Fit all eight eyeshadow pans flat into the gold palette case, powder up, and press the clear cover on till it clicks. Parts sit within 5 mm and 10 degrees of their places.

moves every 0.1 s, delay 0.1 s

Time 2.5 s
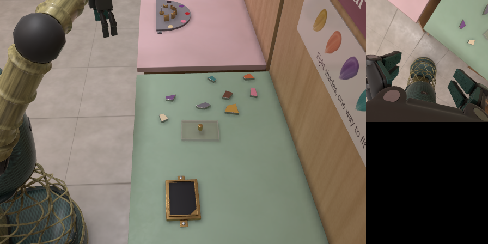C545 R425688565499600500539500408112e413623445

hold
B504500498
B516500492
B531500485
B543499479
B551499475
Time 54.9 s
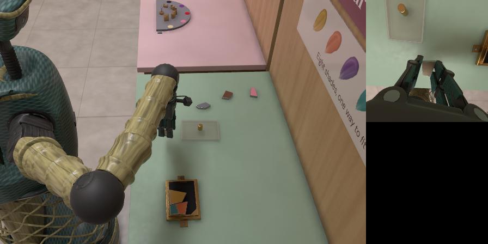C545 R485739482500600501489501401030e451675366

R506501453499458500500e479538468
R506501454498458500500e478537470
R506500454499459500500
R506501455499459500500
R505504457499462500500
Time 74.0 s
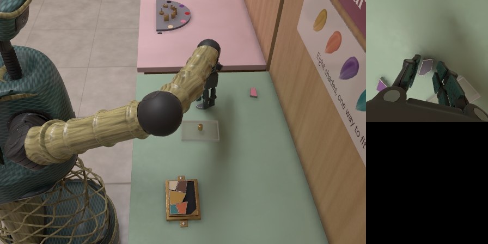C545 R521753538500600500547500412040e484666426

R500508500
R500506500e503505499
hold
hold
hold
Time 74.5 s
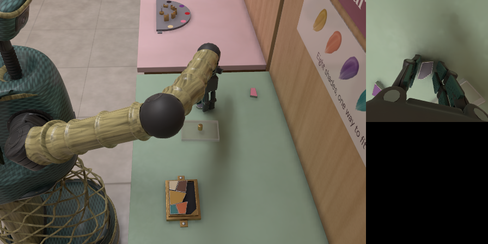C545 R521755538500600500547500412040e485667426

R499500501500500500485
hold
R500500500
hold
hold
R500500500500500500494
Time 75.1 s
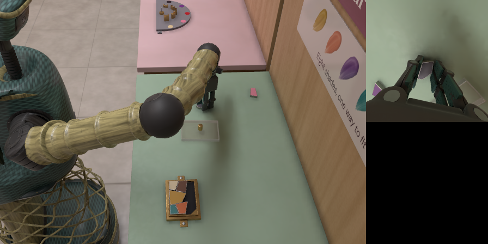C545 R521755538500600500547500412029e485667426

hold
hold
R500494500
R499488500
R499479497500499500500
R499472493500498500500e492493490
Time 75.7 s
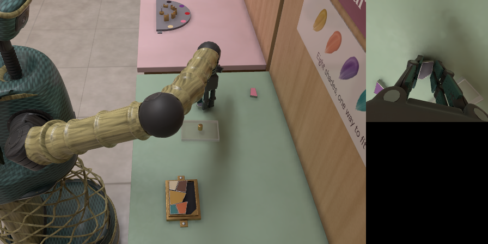C545 R520752537500600500547500412029e483665425

R497471481500496500500e490495479
R496475469500493500500e487497468
R494484455500490500500e485503457
R492493446499488501500e483510449
R492499440499486501500e481515444
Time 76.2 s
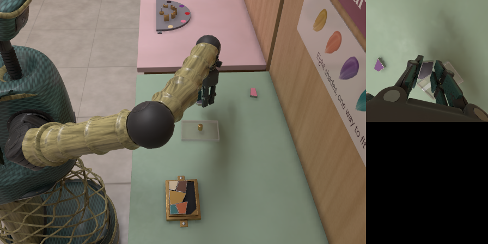C545 R519740524500600501557500418029e477664411

R492500439499486501500e478518443
R491500439499486501500e476520445
R491501438499486500500e473523445
R492500438500486500500e471524449
R492500438499486501500e469527450
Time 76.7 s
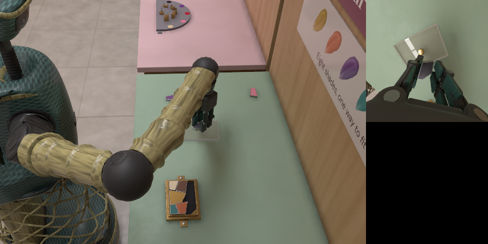C545 R515739487500600501578500437029e462678374

R491500438499486501500e468530453
R492501439499486500500e467532456
R492501438499486500500e465533459
R492500438499486500500e464535462
R492500439499486501500e465539465
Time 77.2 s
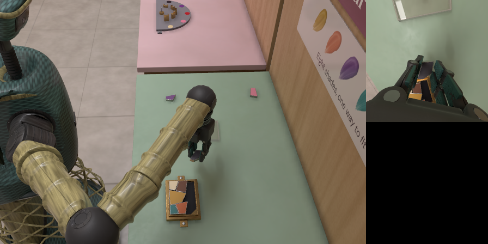C545 R511739456500600501591500458029e447692354

R492501440499486501500
R493505444499487500500
R494509452499489500500
R495513464498492500500
R497515477498494500500
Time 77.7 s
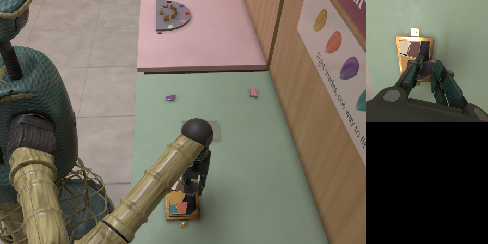C545 R507742422500600501598500483029e426716336

R499512488
R499508496
R499504500500500500500
hold
R500499501
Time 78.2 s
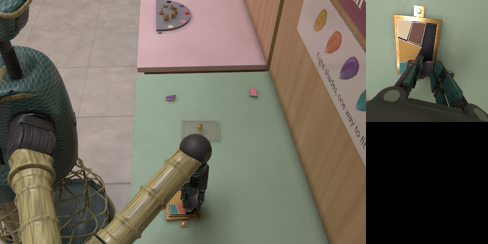C545 R507747417500600500599500487029e424720335

hold
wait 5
R500501501
R500502501
R500504501
R499505501
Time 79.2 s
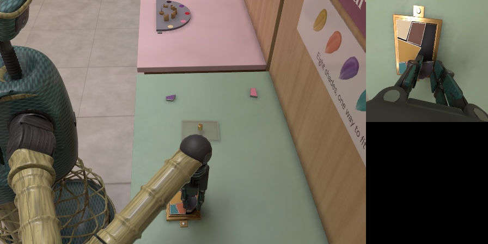C545 R507748417500600500599500487029e424720335

R498503501
R498501501
R498501501
R499502501
R500502500
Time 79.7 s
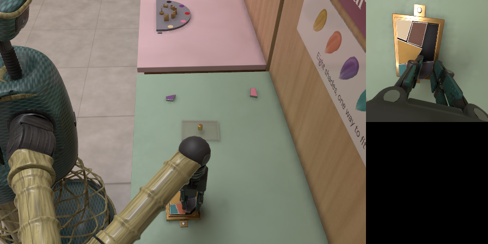C545 R506750418500600500599500487029e423721335

R500501499
hold
hold
hold
R499499501500500500511
hold
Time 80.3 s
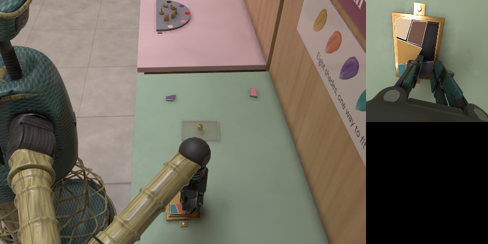C545 R506750417500600500599500487029e423721335

hold
hold
hold
hold
R500495500
R500489501
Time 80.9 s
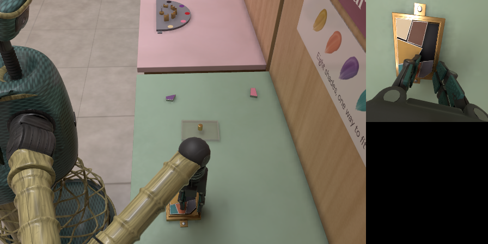C545 R506750417500600500599500487040e423721335

R499481504500498500500
R498477509500496500500
R497480520499492500500
R495487531499486500500
R493493544500480500500
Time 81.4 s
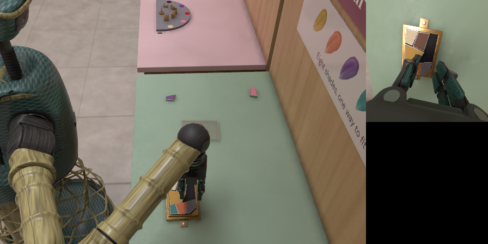C545 R505740425500600499600500500040e428713338

R492498553500477500500
R491500559500474500500e530470522
R491500561501473501500
R491500561501473501500
R491499561501473500500
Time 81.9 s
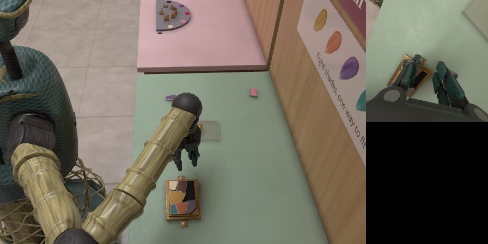C545 R500740453499600499591501542040e441699348

R490499562501473500500e534471536
R491499561501473500500e534475539
R491500561501473500500e534476542
R491500561501473500500e533478545
R491499562501473500500e533480548
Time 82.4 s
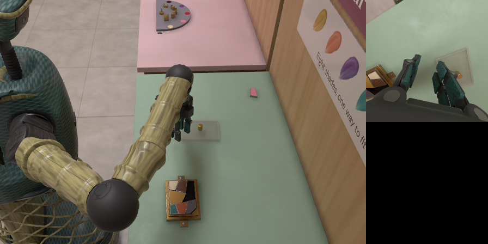C545 R495740487500600499558501581040e459682369

R492499561501473500500e531483549
R492500561501472500500e530486552
R491500562501472500500e529489554
R491500562501473500500e527492555
R491502560501474500500e525496555
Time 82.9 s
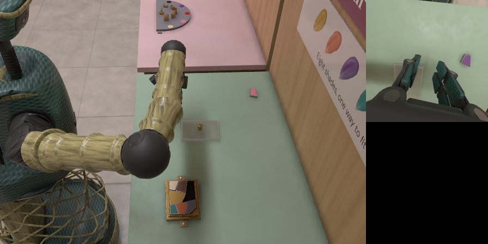C545 R489740524500600499505501600040e479671404

R492507556501476500500e522501552
R493512549501478500500e519504547
R495516536501483500500e515507535
R497518524501489500500e512509524
R499515512501495500500
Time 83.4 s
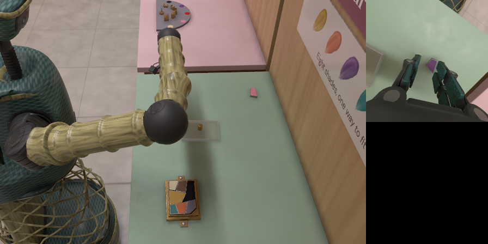C545 R485747547500600499469501595040e488673427

R500509505
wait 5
R500500500
hold
hold
hold
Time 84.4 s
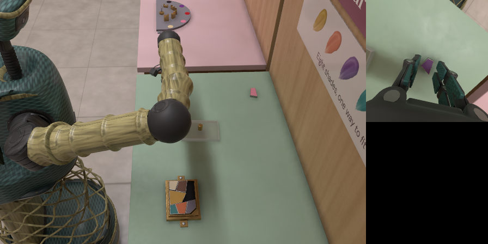C545 R485749548500600500468500595040e489674428

R500504500
R500509500
R500510500
R499509500
R499508500
